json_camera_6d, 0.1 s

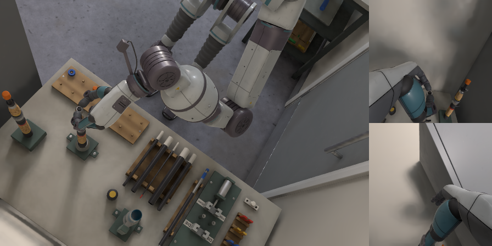R -263 -399 592, 9 99 14, -82 16 -56, 119, tips 21 -14 152, 30 130 154, 6 130 155. L -279 -32 890, -82 5 58, 24 -88 41, 5, tips 24 -39 133, 27 -73 136, 9 -56 79. Camera 1957, 25 -33 -91
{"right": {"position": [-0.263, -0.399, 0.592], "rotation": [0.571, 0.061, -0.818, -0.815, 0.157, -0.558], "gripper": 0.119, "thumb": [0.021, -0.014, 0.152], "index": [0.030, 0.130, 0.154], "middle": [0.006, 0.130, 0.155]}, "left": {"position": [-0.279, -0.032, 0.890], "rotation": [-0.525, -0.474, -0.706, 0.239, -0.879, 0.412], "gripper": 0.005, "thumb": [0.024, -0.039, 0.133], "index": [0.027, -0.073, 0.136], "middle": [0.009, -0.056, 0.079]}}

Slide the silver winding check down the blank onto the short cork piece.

{"right": {"position": [-0.263, -0.399, 0.592], "rotation": [0.571, 0.061, -0.818, -0.815, 0.157, -0.557], "gripper": 0.119, "thumb": [0.021, -0.014, 0.152], "index": [0.030, 0.130, 0.154], "middle": [0.006, 0.130, 0.155]}, "left": {"position": [-0.286, -0.023, 0.914], "rotation": [-0.525, -0.474, -0.707, 0.239, -0.879, 0.412], "gripper": 0.000, "thumb": [0.025, -0.046, 0.130], "index": [0.028, -0.066, 0.133], "middle": [0.009, -0.055, 0.080]}}
